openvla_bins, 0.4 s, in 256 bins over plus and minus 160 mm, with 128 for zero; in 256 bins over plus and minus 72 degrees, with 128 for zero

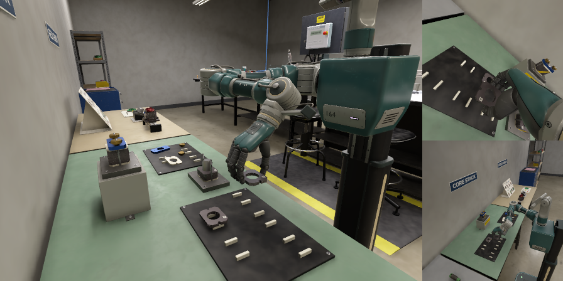R 104 89 612, 2 95 31, -89 16 -43, 51, tips 16 13 125, 21 79 126, 4 79 125, -12 79 122, -28 75 109. Base. Camera 390, -3 -95 -31

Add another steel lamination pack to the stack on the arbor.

82 105 203 127 128 128 96 128 128 128 128 128 128 128 128 128 128 128 128 128 128 128 128 128 128
